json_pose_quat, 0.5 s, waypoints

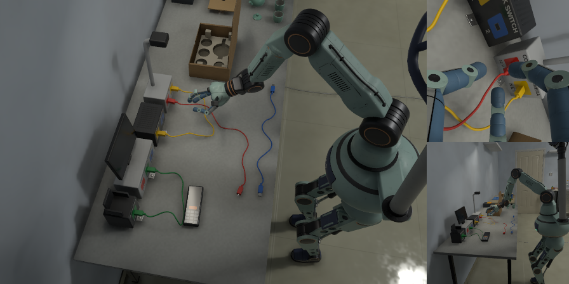R 594 -191 110, 85 9 -52, 36 -83 43, 30, tips 0 -23 146, 20 11 146, -20 11 147. Base. Camera 446 743 1338, 4 -53 -85, -100 -9 1
{"arm": {"position": [0.594, -0.191, 0.110], "rotation": [0.103, 0.828, 0.275, 0.478], "gripper": 0.030, "thumb": [0.000, -0.023, 0.146], "index": [0.020, 0.011, 0.146], "middle": [-0.020, 0.011, 0.147]}, "base": [0.000, 0.000, 0.000]}

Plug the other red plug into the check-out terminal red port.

{"arm": {"position": [0.493, -0.076, 0.142], "rotation": [-0.028, 0.741, 0.499, 0.448], "middle": [-0.021, 0.011, 0.147]}}
